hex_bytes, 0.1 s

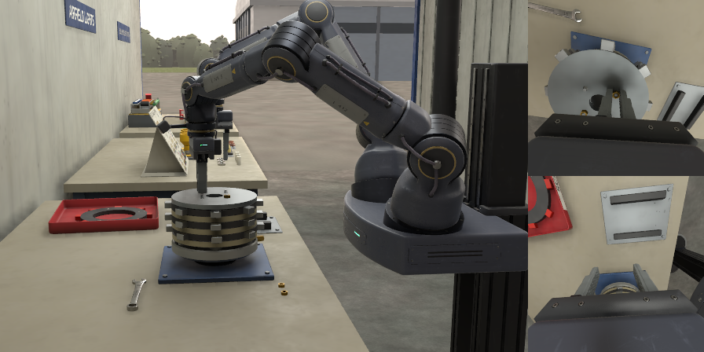R -140 247 1666, 0 100 0, 99 0 10, 62. L -145 288 1443, 0 100 0, -20 0 98, 12. Base. Camera 1289, 0 18 98, 100 0 0

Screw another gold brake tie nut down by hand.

8008008008008008006F5800800800800800800C01800800800
